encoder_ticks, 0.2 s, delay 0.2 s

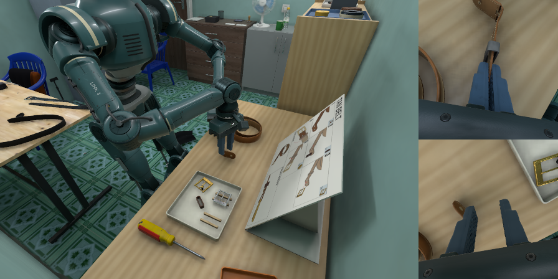R joints 56 26 -60 89 -126 103 77, 496 -138 94, 4 -8 -100, -43 -90 5, 30. L joints 51 38 -89 103 -135 27 12, 432 2 24, 33 -68 -66, -90 -43 0, 3. Torso joints 434. Base. Camera 650 -655 568, -30 72 -63, 92 38 -1
2682,2338,1361,3060,615,3218,2923,30,2629,2486,1032,3224,513,2350,2179,3,434,0,0,2048

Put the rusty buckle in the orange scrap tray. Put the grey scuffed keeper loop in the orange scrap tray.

2615,2261,1451,3027,694,3202,3289,30,2629,2486,1032,3223,514,2349,2178,0,434,0,0,2048
